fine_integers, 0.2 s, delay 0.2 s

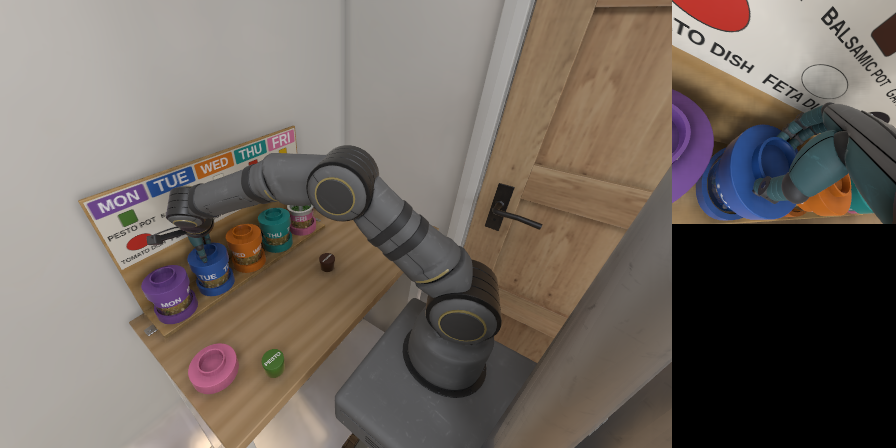R 619 143 1006, 2 1 -100, 87 -50 1, 44, tips 14 10 104, 18 66 105, 3 68 105. Base. Camera 2 372 1486, 53 -62 -58, -77 -64 -2
61940,14255,100575,27148,15739,280,4392,1381,1048,10433,1833,6650,10504,285,6751,10469,0,0,0

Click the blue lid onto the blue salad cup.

61938,14196,100847,27156,15704,85,4771,1383,809,10428,1837,6901,10535,282,6886,10470,-11,-10,-3
